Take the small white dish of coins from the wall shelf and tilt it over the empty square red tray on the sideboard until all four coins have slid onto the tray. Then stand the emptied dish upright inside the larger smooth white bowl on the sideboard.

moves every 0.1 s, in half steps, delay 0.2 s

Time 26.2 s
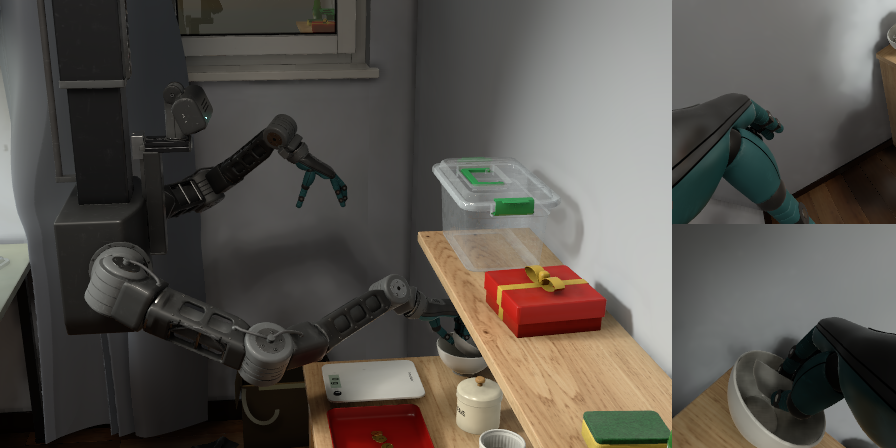C520 R568743716537592511589462526000t515539624i521554624m504552624r487554620e463715641 L488692813500600499401500488096t515512623i521394624m504394625r487393622e403696853

hold
hold
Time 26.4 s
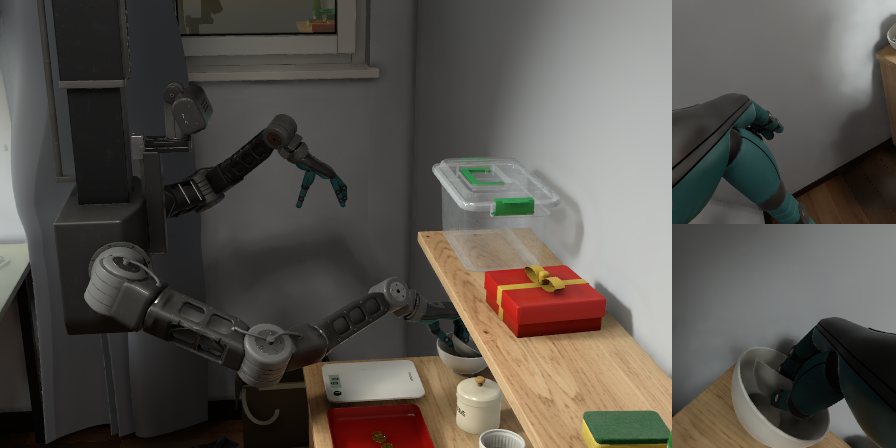C520 R568744715537592511589462526000t515539624i521554624m504552624r487554620e462715641 L488692813500600499401500488096t515512623i521394624m504394625r487393622e403696853

R500500500
hold
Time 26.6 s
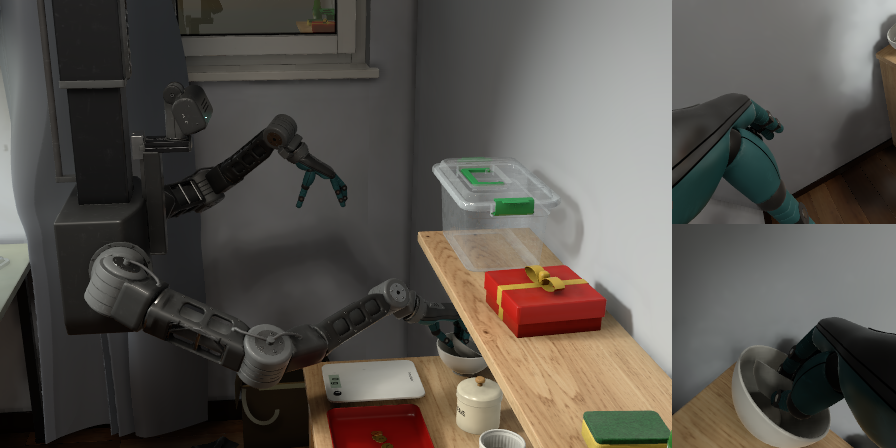C520 R568744715537592511589462526000t515539624i521554624m504552624r487554620e462715641 L488692813500600499401500488096t515512623i521394624m504394625r487393622e403696853

Rt500509496i499493497r500499500
R500500500500500504500t500503499i500498499
R500500500498500508500t500499500i500501500m500501500r500501500
R500500500497500512500t500497500i500503500m500504500r500503500
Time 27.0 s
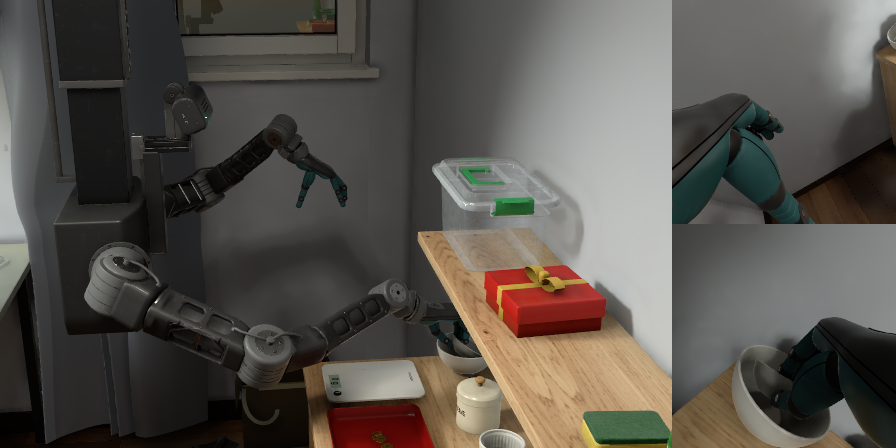C520 R568744715537592511589462526000t515539624i521554624m504552624r487555621e462715641 L488692813500600499401500488096t515512623i521394624m504394625r487393622e403696853

R502500500495500514500t500495500i500505500m500506500r500504500
R500502500495500516500t500491500i500511501m500511501r500509500
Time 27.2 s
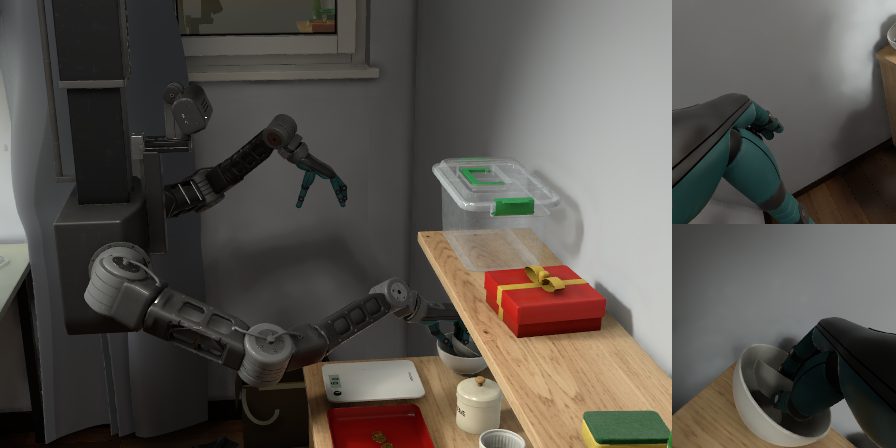C520 R567745715534594510590465526001t516537624i521555624m504552624r487555621e463714642 L488692813500600499401500488096t515512623i521394624m504394625r487393622e403696853

R500502500495500518500t499491500i500508501m500510501r500508501
R500502500495500518500t499492500r500506501
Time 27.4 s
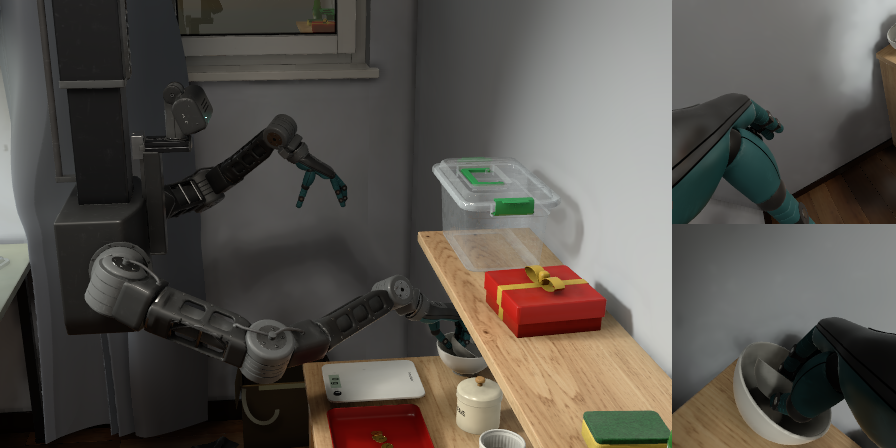C520 R567745715528596508592470527009t515534624i521558624m504556624r487558621e464712644 L488692813500600499401500488096t515512623i521394624m504394625r487393622e403696853

R502500500495500516500
R500500500495500516500
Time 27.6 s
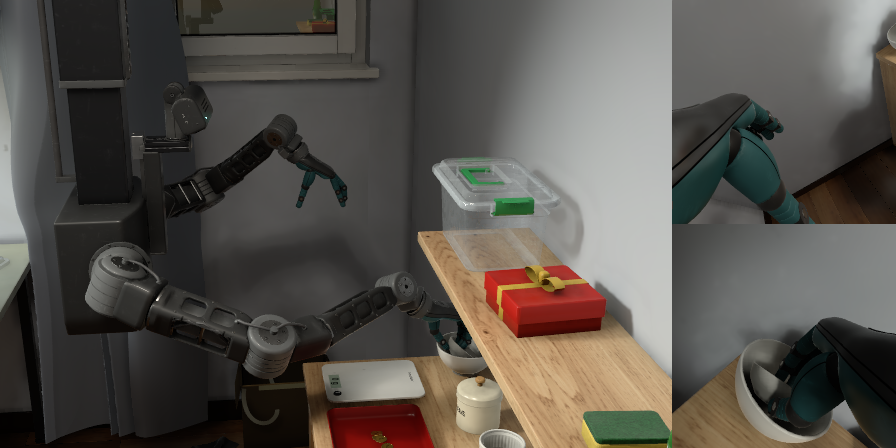C520 R567745715522597507593477527022t515527624i521565625m504564625r487564621e465710646 L488692813500600499401500488096t515512623i521394624m504394625r487393622e403696853

R500502500495500516500
R498500500495500516500
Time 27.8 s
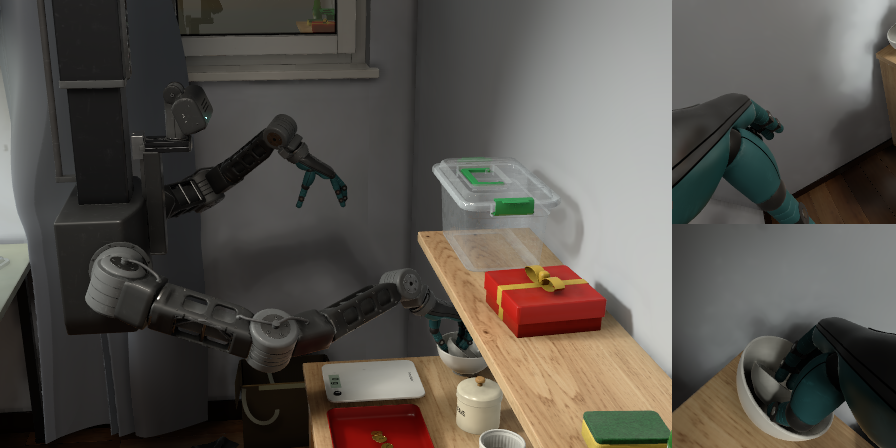C520 R567745715516598505595483527025t515525624i521565625m504565625r487565621e466708648 L488692813500600499401500488096t515512623i521394624m504394625r487393622e403696853

R498498500495500514500t500500501
R496490500t500501501e506480508
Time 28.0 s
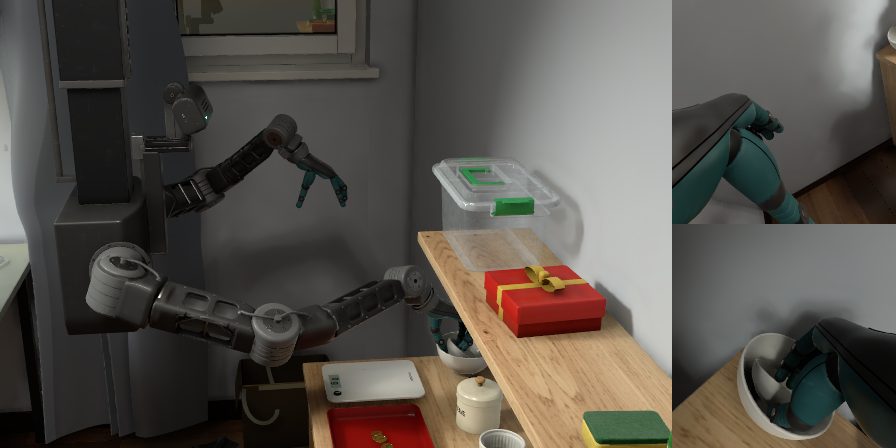C520 R567746715511599503595489528025t515525624i521565625m504565625r487565621e467706651 L488692813500600499401500488096t515512623i521394624m504394625r487393622e403696853

R494484498e506482492
R492474496502502498500t501501500
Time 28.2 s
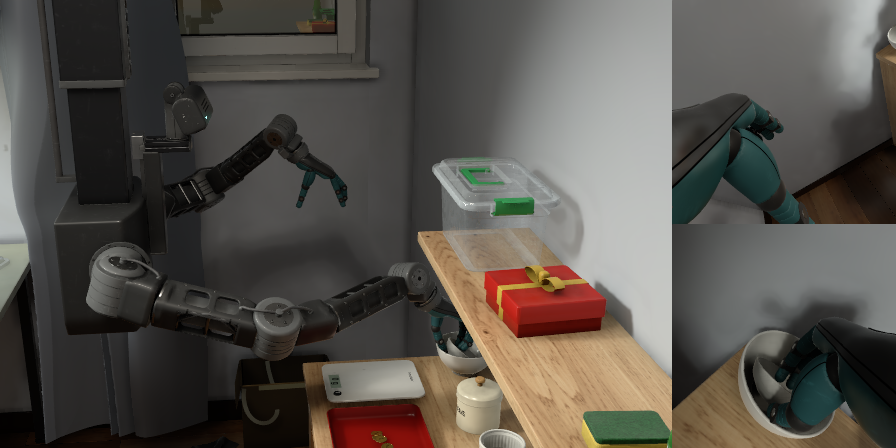C520 R566745715506600502596494528025t514525624i521565625m504565625r487565621e467704653 L488692813500600499401500488096t515512623i521394624m504394625r487393622e403696853

R490462495502502494500t501501500
R486450495503500488500t501502500
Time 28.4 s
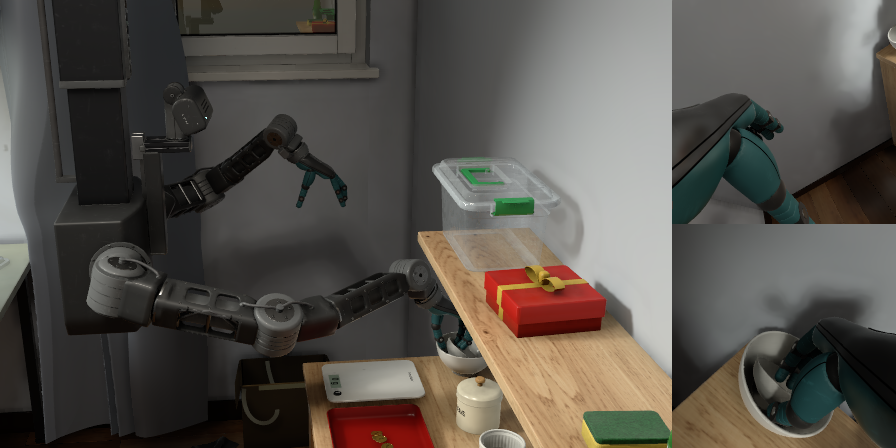C520 R566743715506600501596494528024t514526625i521565625m504565625r487565621e468703651 L488692813500600499401500488096t515512623i521394624m504394625r487393622e403696853

R482440495505500484500t500502500
R476430493507500480500
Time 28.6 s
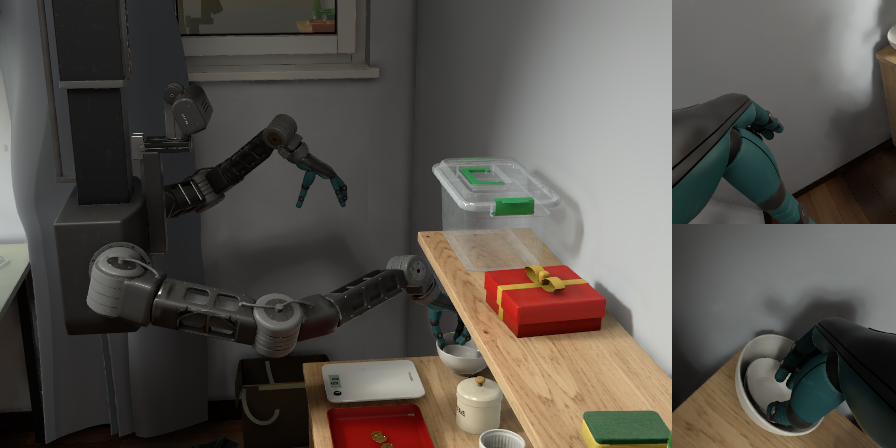C520 R564739715509600502596491527023t515527625i521565625m504565625r487565621e467702647 L488692813500600499401500488096t515512623i521394624m504394625r487393622e403696853

R474424493507500476500
R478434493507498478500
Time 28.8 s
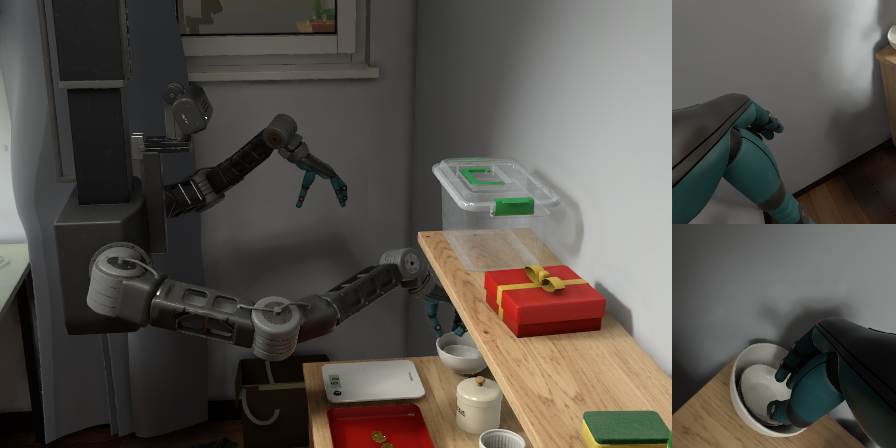C520 R563732714515599504595484527022t515528625i521565625m504565625r487565621e467702641 L488692813500600499401500488096t515512623i521394624m504394625r487393622e403696853

R484452497505500484500
R492474498504500492500 L500500500
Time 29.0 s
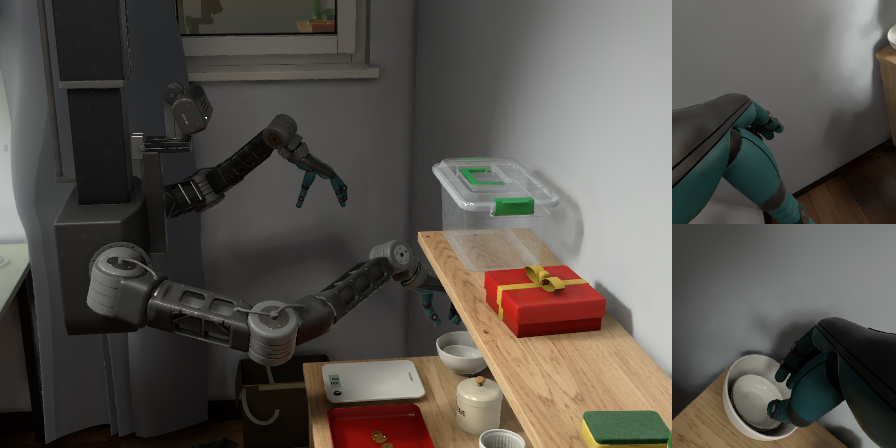C520 R560724713524597507593475527021t515528625i521565625m504565625r487565621e466702636 L488692813500600499401500488096t515512623i521394624m504394625r487393622e403696853

hold
hold
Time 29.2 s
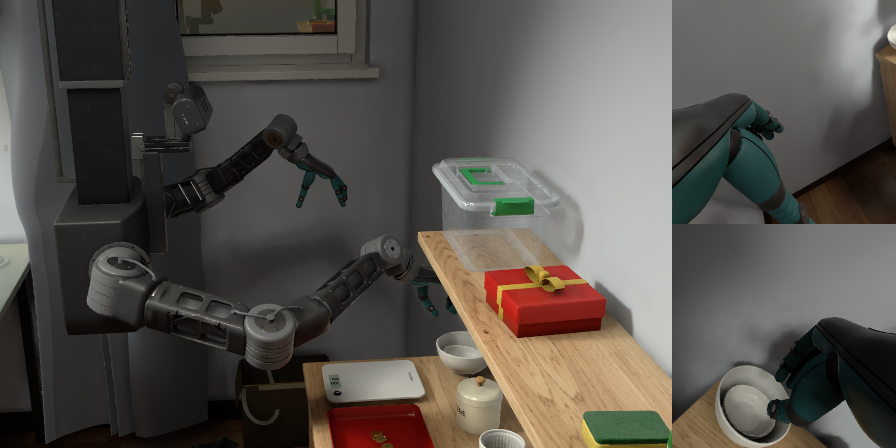C520 R559720713529595508592470526021t515528625i521565625m504565625r487565621e465701634 L488692813500600499401500488096t515512623i521394624m504394625r487393622e403696853

R500500500500500500500
R502502500t500506500i500496500m500495500r500495500
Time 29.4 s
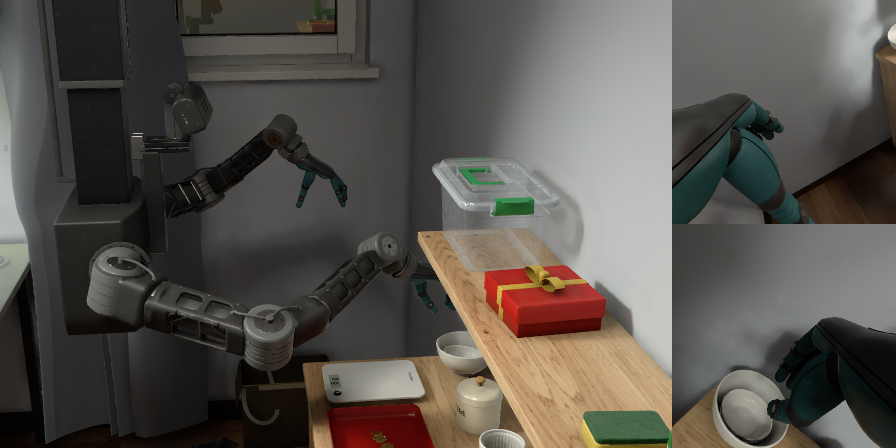C520 R559719713530595509591469526021t515528625i521565625m504565625r487565621e465701633 L488692813500600499401500488096t515512623i521394624m504394625r487393622e403696853

R510518499498500504500
R520538501497500512500t500506500i500496500m500495500r500495500
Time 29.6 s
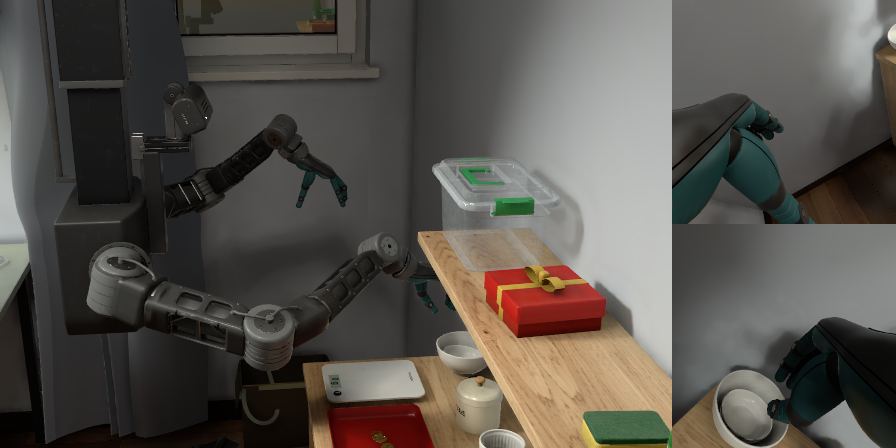C520 R559719713530595509591469526019t515530625i521564625m504564625r487564622e465701633 L488692813500600499401500488096t515512623i521394624m504394625r487393622e403696853

R532560500495500518500t500505500i500496500m500495500r500495500
R540572502493500522500t500505500i500496500m500495500r500495500e511506564
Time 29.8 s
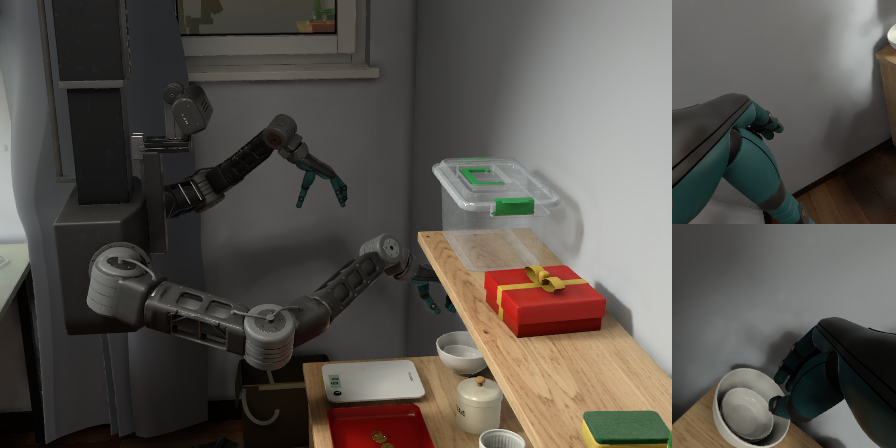C520 R561723713526596508593473527012t515534625i521561625m504560625r487560622e466701636 L488692813500600499401500488096t515512623i521394624m504394625r487393622e403696853

R538580500493500520500t500505500i500496500m500495500r500495500
R530578500495500518500t500506500i500496500m500495500r500495500
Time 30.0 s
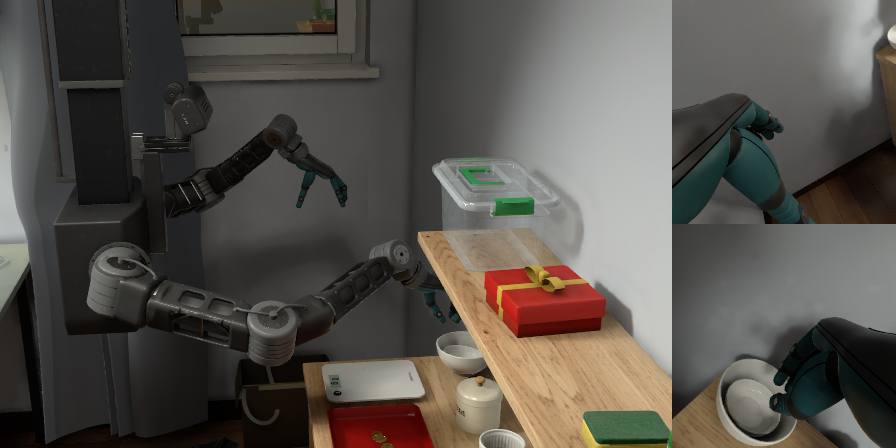C520 R565731713518598505594481527006t515537625i521559625m504557625r487557622e467702642 L488692813500600499401500488096t515512623i521394624m504394625r487393622e403696853

R518572497i500495500m500495500r500495500
R508564500i500495500
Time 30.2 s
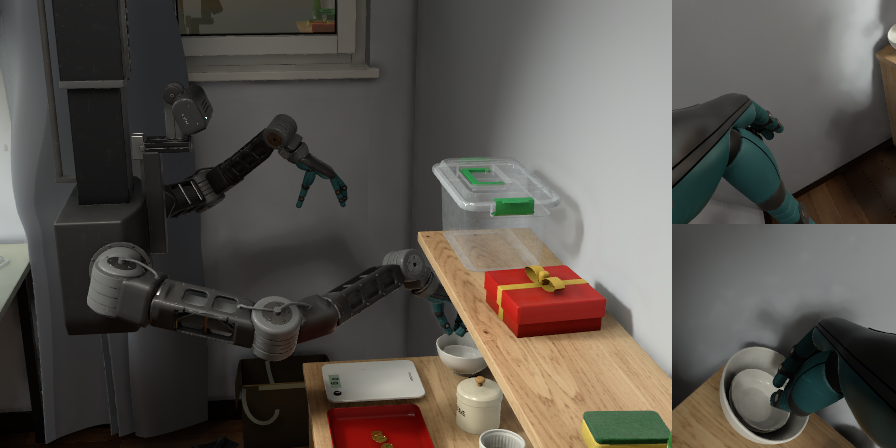C520 R568739713511599504595488528000t515540625i521556625m504554625r487554622e468702648 L488692813500600499401500488096t515512623i521394624m504394625r487393622e403696853

R500556500t500501499m500499500
R498544500500500500500t500506498i500497499m500498499
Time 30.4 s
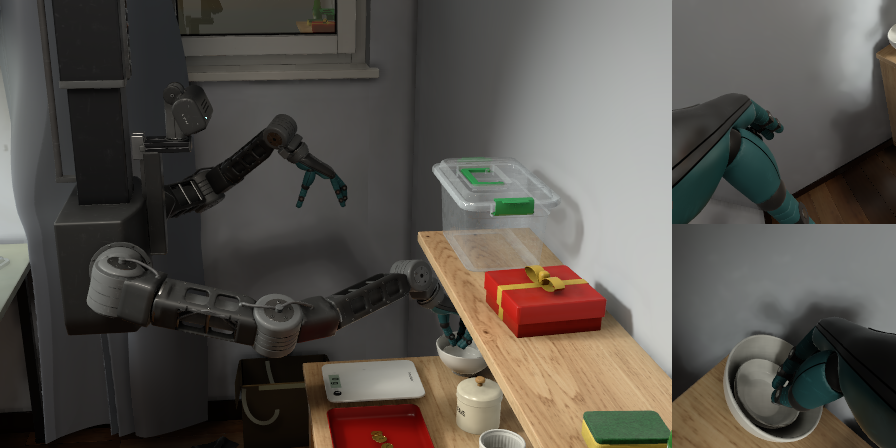C520 R569746713510599503596490528000t515542625i521554626m504551625r487551622e467704650 L488692813500600499401500488096t515512623i521394624m504394625r487393622e403696853

R500530500t501513495i499494497m500497498
R500520500
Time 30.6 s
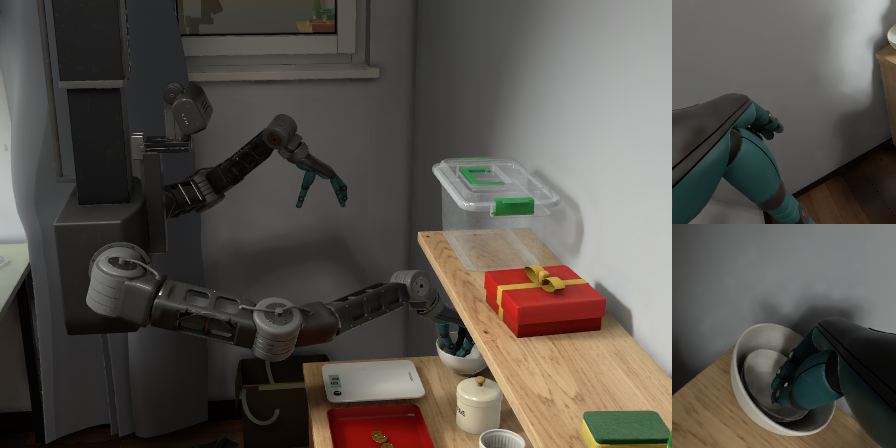C520 R568750713510599503596490527000t515542625i521553626m504551625r487551622e467706651 L488692813500600499401500488096t515512623i521394624m504394625r487393622e403696853

R500514500t500505499i500498499m500499500
R500510500
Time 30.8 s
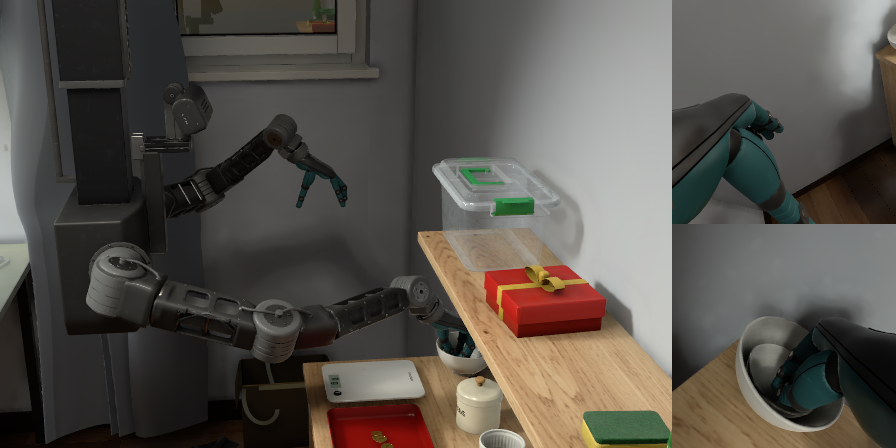C520 R568753713510599503596490528000t515544624i521553625m504550625r487551622e467707651 L488692813500600499401500488096t515512623i521394624m504394625r487393622e403696853

Rt501506498i500496498
Rt502512495i499492497m501496498
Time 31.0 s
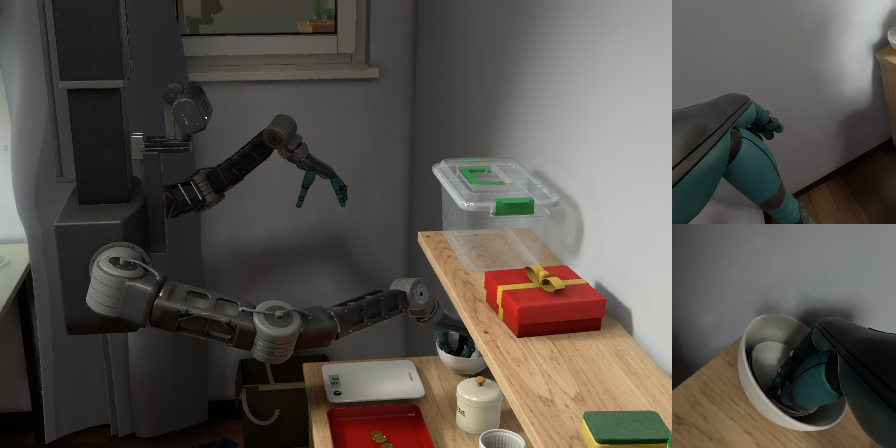C520 R569753713510599503596489528000t515545624i521554625m504551625r487551622e467707651 L488692813500600499401500488096t515512623i521394624m504394625r487393622e403696853

Rt502516493i499490496m501495497
hold
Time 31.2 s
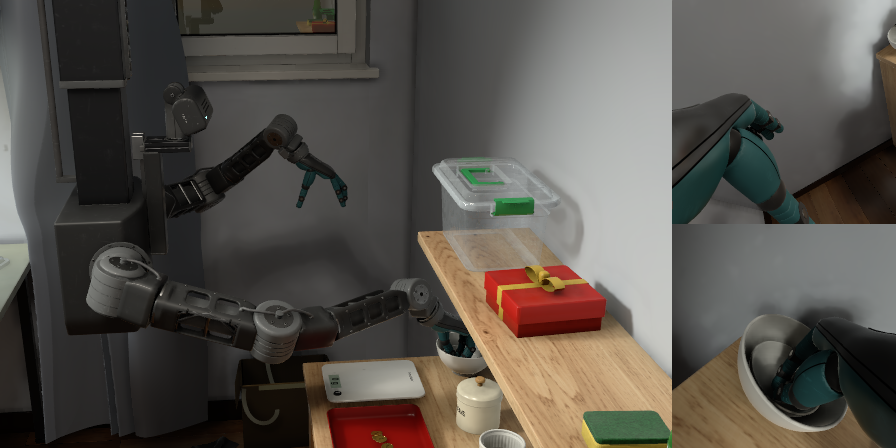C520 R569753713510599503596489528000t515545624i521554625m504551625r487551622e467707651 L488692813500600499401500488096t515512623i521394624m504394625r487393622e403696853

R500502498
R500494498
R500484498
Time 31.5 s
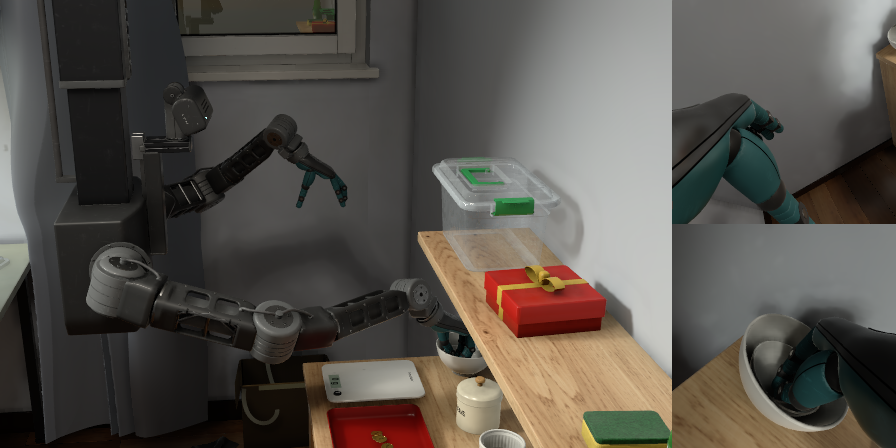C520 R569754713510599503595489528000t515546623i521554625m504550625r487551622e467707651 L488692813500600499401500488096t515512623i521394624m504394625r487393622e403696853

R500464498t502512495i499491497m500496498
R500446500t502514494i499490496
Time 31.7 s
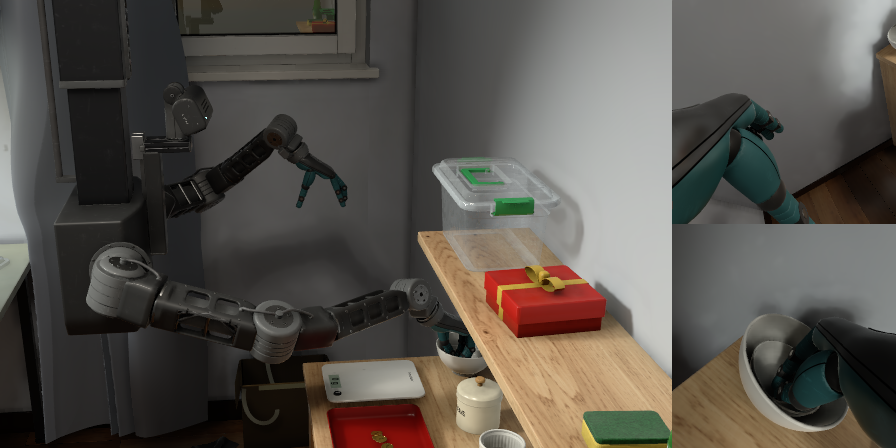C520 R568753713510599503596490528000t515546623i521554625m504550625r487551622e467707651 L488692813500600499401500488096t515512623i521394624m504394625r487393622e403696853

R496434500500500498500
R490428501502500494500
